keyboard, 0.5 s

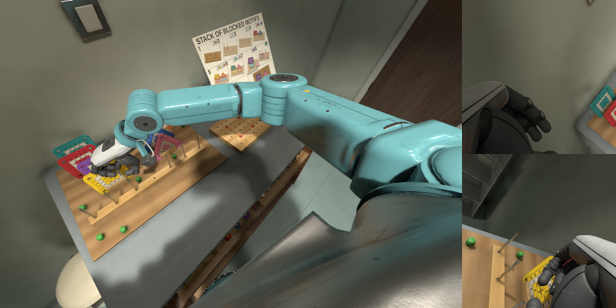R -291 414 248, -11 99 -2, -98 -11 -18, 9, tips 17 30 107, 18 65 108, 6 43 74. L -504 142 144, 0 100 0, 55 0 -83, 23, tips 15 -28 124, 24 -65 125, 6 -65 125. Base. Head -33 52. Camera 525, 0 79 61, 100 0 0

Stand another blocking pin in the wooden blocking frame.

R> d1 f31 x7 thumb 0 5 0 index 0 -5 0
